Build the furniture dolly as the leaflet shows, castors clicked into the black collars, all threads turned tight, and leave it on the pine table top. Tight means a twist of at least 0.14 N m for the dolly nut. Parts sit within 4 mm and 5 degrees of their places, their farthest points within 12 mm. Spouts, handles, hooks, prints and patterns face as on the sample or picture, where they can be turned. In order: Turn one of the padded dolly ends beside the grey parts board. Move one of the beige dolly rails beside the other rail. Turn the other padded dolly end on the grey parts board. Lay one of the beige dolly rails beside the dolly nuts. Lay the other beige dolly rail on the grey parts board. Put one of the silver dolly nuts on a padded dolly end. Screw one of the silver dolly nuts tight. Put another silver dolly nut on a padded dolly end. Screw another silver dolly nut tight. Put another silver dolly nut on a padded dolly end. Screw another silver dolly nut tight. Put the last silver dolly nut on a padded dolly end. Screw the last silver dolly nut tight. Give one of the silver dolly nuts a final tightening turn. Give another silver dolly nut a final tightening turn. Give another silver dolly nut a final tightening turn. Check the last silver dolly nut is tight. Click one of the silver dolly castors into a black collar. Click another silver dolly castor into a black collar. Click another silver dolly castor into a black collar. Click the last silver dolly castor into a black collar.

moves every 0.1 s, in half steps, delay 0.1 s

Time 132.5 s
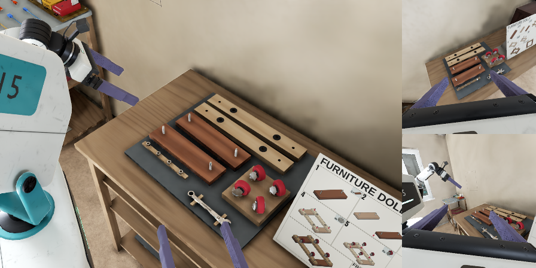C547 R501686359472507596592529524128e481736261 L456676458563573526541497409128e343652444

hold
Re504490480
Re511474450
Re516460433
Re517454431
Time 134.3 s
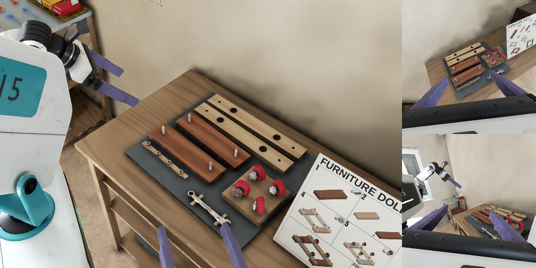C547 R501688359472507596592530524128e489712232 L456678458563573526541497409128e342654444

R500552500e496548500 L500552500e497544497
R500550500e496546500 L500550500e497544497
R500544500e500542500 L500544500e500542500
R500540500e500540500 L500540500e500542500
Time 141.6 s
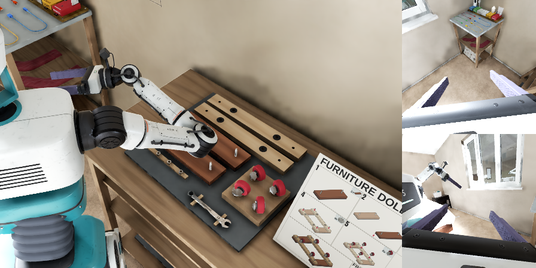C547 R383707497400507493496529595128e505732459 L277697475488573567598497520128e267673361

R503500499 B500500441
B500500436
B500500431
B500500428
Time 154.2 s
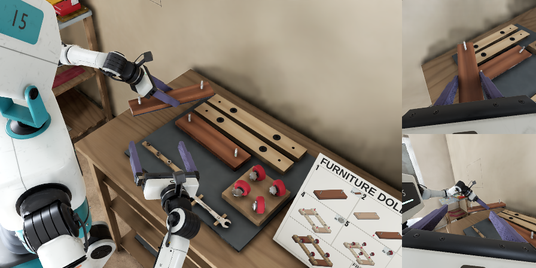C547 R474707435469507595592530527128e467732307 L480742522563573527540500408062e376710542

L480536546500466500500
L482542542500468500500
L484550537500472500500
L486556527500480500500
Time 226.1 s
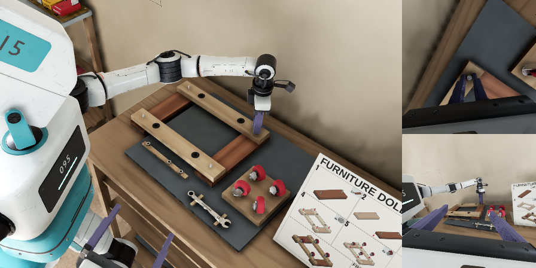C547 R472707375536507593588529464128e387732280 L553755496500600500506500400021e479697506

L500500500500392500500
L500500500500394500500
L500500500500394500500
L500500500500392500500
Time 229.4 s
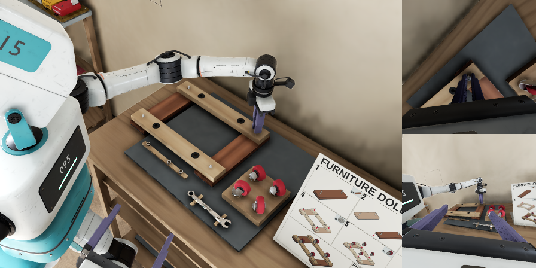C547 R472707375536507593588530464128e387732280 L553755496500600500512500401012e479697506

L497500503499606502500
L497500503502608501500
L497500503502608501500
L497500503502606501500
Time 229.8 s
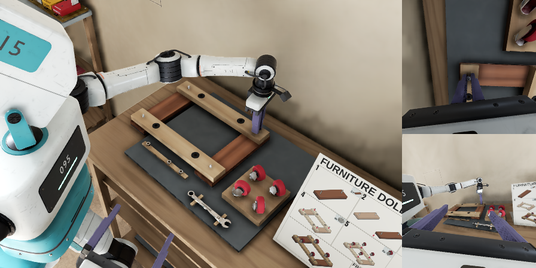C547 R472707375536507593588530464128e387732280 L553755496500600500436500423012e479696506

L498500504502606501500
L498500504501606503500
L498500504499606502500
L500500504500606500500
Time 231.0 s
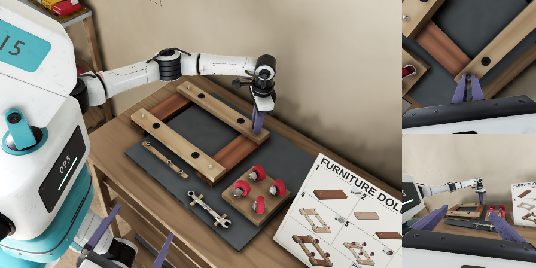C547 R472707375536507593588529464128e387732280 L552756496499600499490500600012e479695506

hold
L501500498500492500500
L501500498500456500500
L500500500500416500500
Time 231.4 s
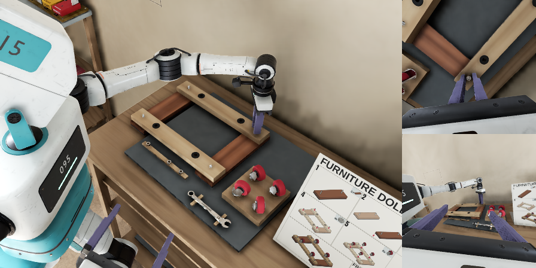C547 R472707375536507593588529464128e387732280 L553755496500600500487500599021e479694506

L500502500502396501500
L500502500502394501500
L500500500500394500500
L500500500501394498500
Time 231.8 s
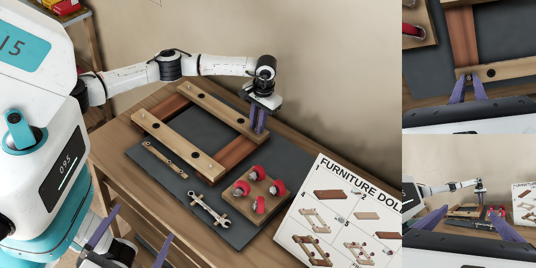C547 R472707375536507593588530464128e387732280 L553756496499600500422499563021e479695506

L500500500501392498500
L500500500500392500500
L500500500500394500500
L500500500500394500500
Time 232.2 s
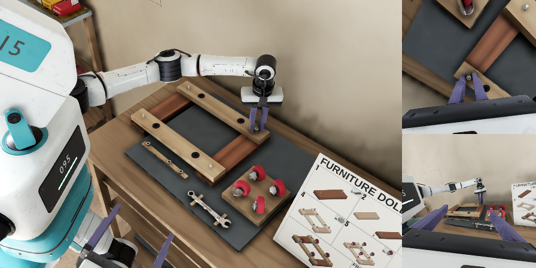C547 R472707375536507593588529464128e387732280 L553755496500600500401500487021e479695506

L500500500500394500500
L500500500500392500500
L500500500501392498500
L500500500501394498500
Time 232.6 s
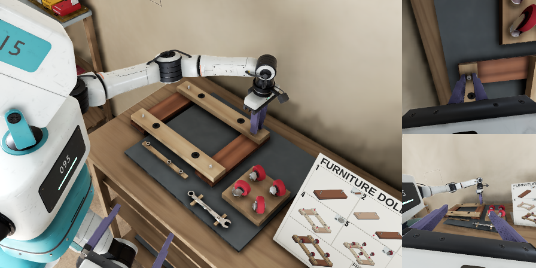C547 R472707375536507593588529464128e387732280 L553755496499600500440500420021e479696506

L500500500500394500500
L500500500500394500500
L500500500500394500500
L500500500500392500500
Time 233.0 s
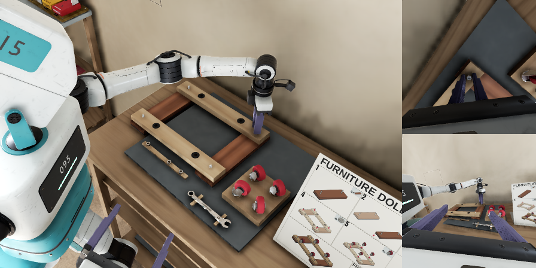C547 R472707375536507593588530464128e387732280 L553755496500600500516500401021e479697506

L500500500500392500500
L500500500501394498500
L500500500501394498500
L500500500500394500500
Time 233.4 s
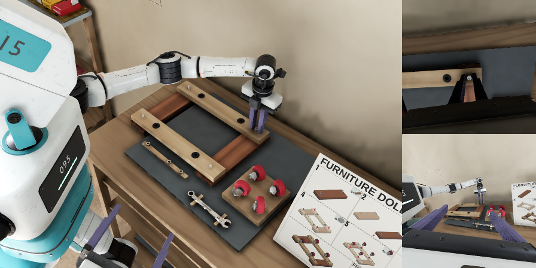C547 R472707375536507593588529464128e387732280 L553755496500600500582500443021e479698506

L500500500499392502500
L500502500500392500500
L500500500500394500500
L500500500500402500500
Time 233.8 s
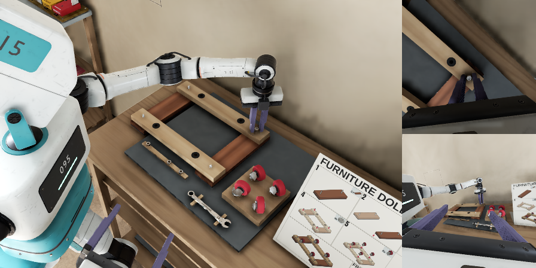C547 R472707375536507593588529464128e387732280 L553756496500600500598500520021e479698505

L500500500500438500500
L500500500500478500500
hold
L500500500500500500495
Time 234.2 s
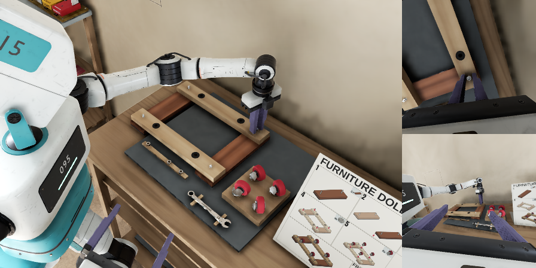C547 R472707375536507593588529464128e387732280 L553756496500600500583500555021e479699505

hold
hold
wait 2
L500500500500500500495
hold
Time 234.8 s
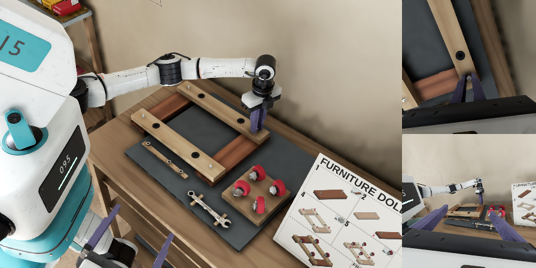C547 R472707375536507593588529464128e387732280 L553756496500600500583500555016e479699505

L500500500500500500496
hold
hold
hold
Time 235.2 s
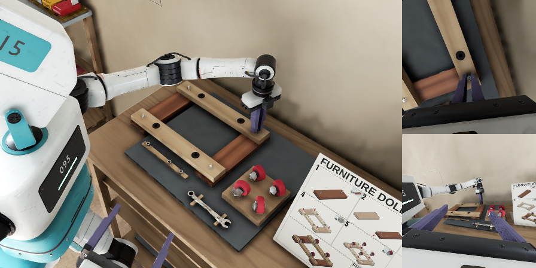C547 R472707375536507593588529464128e387732280 L553756496500600500583500555012e479699505

hold
L500500500500544500500
L500500500500590500500
L500500500500606500500
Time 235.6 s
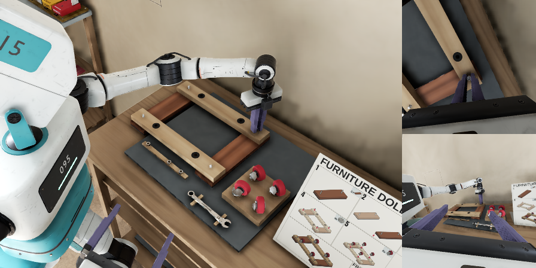C547 R472707375536507593588529464128e387732280 L553756496500600500594500535012e479699505

L500500500500606500500
L500500500500606500500
L500500500500608500500
L498500499500608500500
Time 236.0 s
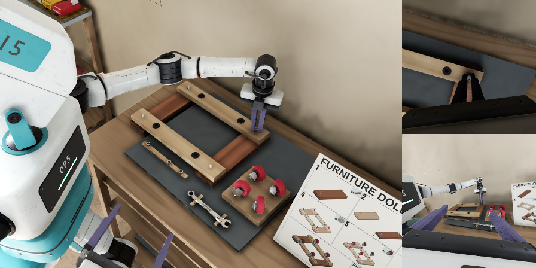C547 R472707375536507593588530464128e387732280 L553756496500600500590500457012e479698506

L498500499500606500500
L498500499500606500500
L497500501502608501500
L497500501502608501500
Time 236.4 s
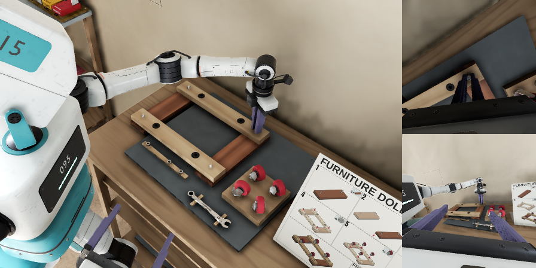C547 R472707375536507593588530464128e387732280 L553756496500600500531500405012e479697506

L497500501499606502500
L497500501499606502500
L497500501502606501500
L497500501502608501500
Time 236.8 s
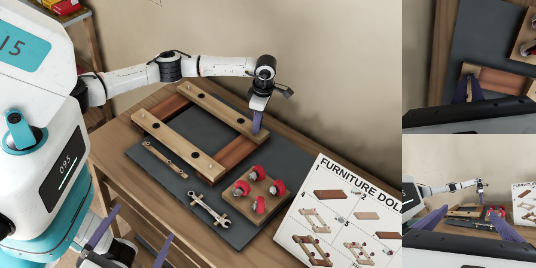C547 R472707375536507593588530464128e387732280 L553756496500600500453500412012e479696506

L499500502500608500500
L499500502500606500500
L499500502502606501500
L499500502502606501500
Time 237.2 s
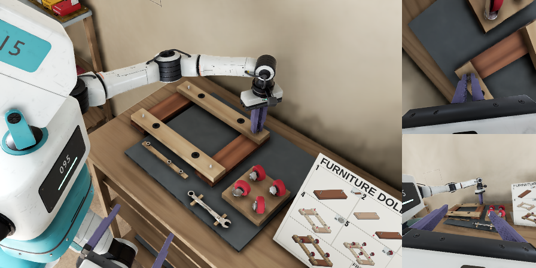C547 R472707375536507593588530464128e387732280 L553756496500600500404500473012e479696506

L499500502500606500500
L499500502500608500500
L499500502500608500500
L499500502500606500500
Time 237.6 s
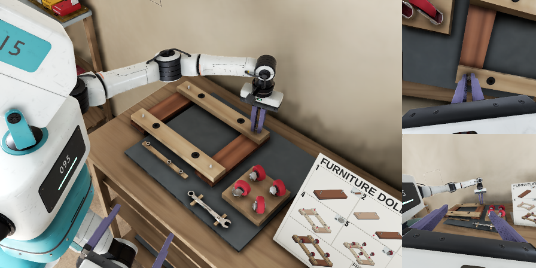C547 R472707375536507593588530464128e387732280 L553756496500600500414500551012e479695506

L499500502500606500500
L499500502500608500500
L501500503500600500510
L501500503500562500509
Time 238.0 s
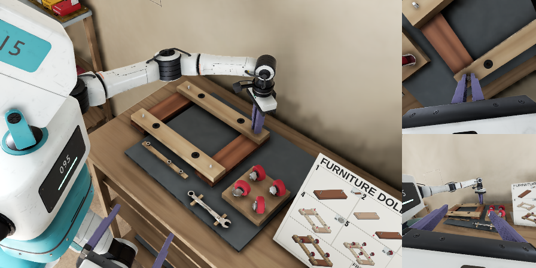C547 R472707375536507593588530464128e387732280 L553756496500600500476500597012e479695506

hold
hold
L500500500500500500500
hold
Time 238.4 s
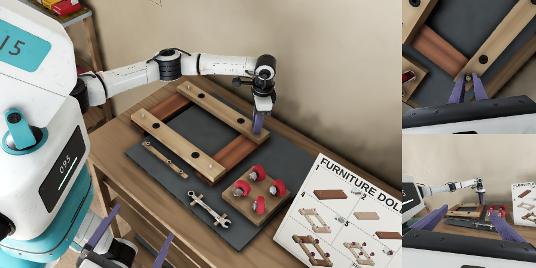C547 R472707375536507593588529464128e387732280 L553756497500600500494500600021e479695506

L501498498500492500500
L501500498500454500500
L501500498500416500500
L500500500502398501500
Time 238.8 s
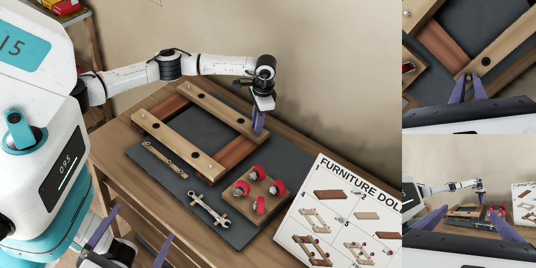C547 R472707375536507593588529464128e387732280 L553756496500600500471500596021e479695506

L500500500500394500500
L499500497501392498500
L500500500500392500500
L500500500500394500500
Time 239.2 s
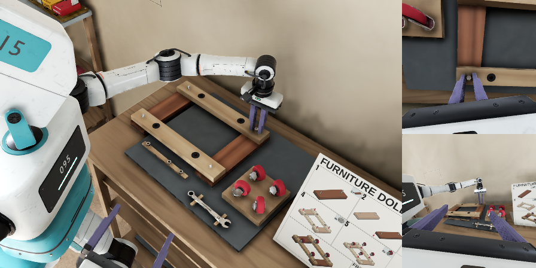C547 R472707375536507593588529464128e387732280 L553756496500600500411500546021e479695506

L500502500500394500500
L500500500500394500500
L500500500500392500500
L500500500500392500500
